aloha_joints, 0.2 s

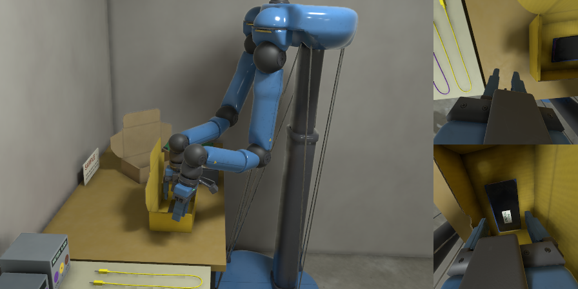R joints -54 30 60 0 -90 -34, 396 213 74, 0 0 -100, 100 -5 0, 81. L joints 43 -3 113 9 -100 -60, 372 439 123, 22 0 -97, -33 -94 -8, 29. Torso joints 747. Base. Camera 279 1583 798, -2 -94 -34, -100 0 4
[0.747, -0.052, 1.974, 0.155, -1.754, -1.054, 0.31, -0.936, 0.523, 1.044, -0.002, -1.564, -0.585, 0.86, 0.747, 0.000, 0.000, 0.000]

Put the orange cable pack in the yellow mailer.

[0.746, -0.052, 1.975, 0.154, -1.754, -1.053, 0.31, -0.924, 0.436, 1.298, -0.001, -1.733, -0.606, 0.90, 0.747, 0.000, 0.000, 0.000]
